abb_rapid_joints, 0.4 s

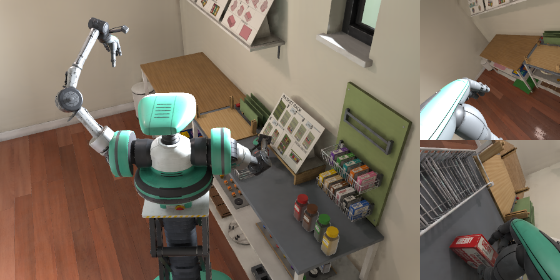R joints 31 35 -21 50 53 -35 -54, 595 -445 69, 21 -35 -91, 86 51 0, 25, tips 15 19 124, 15 75 125, 6 44 74, -10 40 66, -22 39 60. L joints -6 141 48 75 125 -92 23, 393 268 793, 0 0 -100, -100 0 0, 96, tips 15 12 123, 21 -106 124, 4 -106 125, -13 -107 122, -28 -104 102. Torso joints 436. Base. Camera -1250 -210 1543, 80 3 -60, 1 -100 -4
T_ROB_R: MoveAbsJ [31.3,34.6,-21.0,50.1,52.9,-35.4,-53.7], vmax, fine, tool0;
T_ROB_R: g_MoveTo 24.8;
T_ROB_R: Set_thumb [15.2,19.2,124.2];
T_ROB_R: Set_index [15.3,74.5,125.4];
T_ROB_R: Set_middle [6.2,43.6,74.5];
T_ROB_R: Set_ring [-9.6,40.1,66.2];
T_ROB_R: Set_little [-21.7,38.7,59.8];
T_ROB_L: MoveAbsJ [-6.2,141.1,47.7,74.7,125.4,-91.8,23.0], vmax, fine, tool0;
T_ROB_L: g_MoveTo 96.0;
T_ROB_L: Set_thumb [15.0,12.0,123.1];
T_ROB_L: Set_index [21.1,-105.7,124.2];
T_ROB_L: Set_middle [4.0,-106.2,125.3];
T_ROB_L: Set_ring [-12.6,-106.9,121.5];
T_ROB_L: Set_little [-28.2,-104.4,102.2];
Set_torso [436.5];
Set_base [0.0,0.0,0.0];

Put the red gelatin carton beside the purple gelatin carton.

T_ROB_R: g_MoveTo 14.4;
T_ROB_R: Set_thumb [15.3,25.1,124.2];
T_ROB_R: Set_index [15.4,66.5,125.4];
T_ROB_R: Set_middle [6.2,43.1,74.2];
T_ROB_R: Set_ring [-9.9,40.1,67.0];
T_ROB_R: Set_little [-21.5,38.7,59.8];
Set_base [0.1,-0.1,0.0];
